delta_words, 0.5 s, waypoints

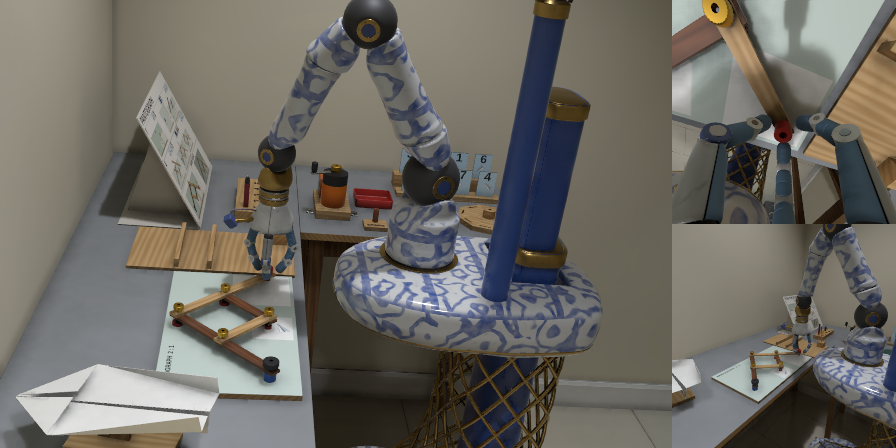R -58 808 1580, 0 100 0, 7 0 100, 33, tips 0 -25 146, 21 12 147, -21 12 146. Base. Camera 862, 4 40 91, 99 -10 0

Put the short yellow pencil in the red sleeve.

R left 1 up 30 away 2 close 9t500505500i495497499m504498500 B500500500
